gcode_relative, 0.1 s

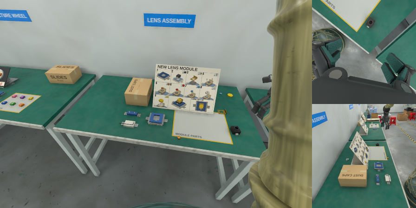R 427 -597 253, 0 0 -100, 0 -100 0, 112. Base. Camera 132 -21 667, 73 -19 -65, -25 -97 0

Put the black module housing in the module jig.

G91 G1 X0.1 Y-0.4 Z-0.4 A0.0 B0.0 C0.0 S105.9
